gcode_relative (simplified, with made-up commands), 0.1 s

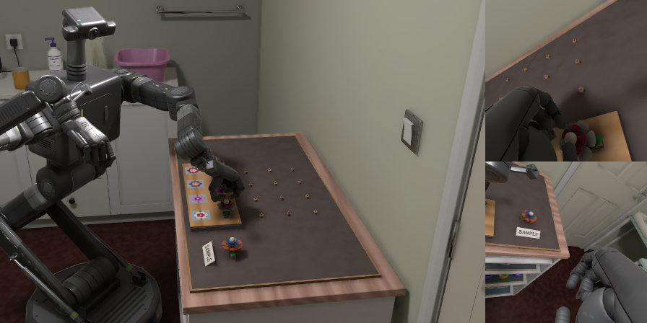R 400 -342 260, 0 0 -100, 100 0 0, 14, tips 17 27 106, 18 67 108, 6 43 74, -10 40 66, -21 39 60. L 618 -45 74, 0 0 -100, -59 -81 0, 9, tips 18 -29 106, 18 -64 107, 6 -44 72, -10 -41 62, -21 -39 56. Base. Camera 1296 -1310 893, -40 81 -43, 89 45 2

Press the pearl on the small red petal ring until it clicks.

T1 G91 G1 X0.0 Y0.0 Z0.0 A0.0 B0.0 C0.0 S13.6
T2 G91 G1 X0.0 Y-0.4 Z0.9 A0.0 B0.0 C0.0 S4.4
T2 M100 (thumb) 0.1 -5.4 -0.1
T2 M100 (index) 0.0 4.0 0.1
T2 M100 (ring) 0.0 0.1 2.6
T2 M100 (little) -0.6 -0.6 1.8
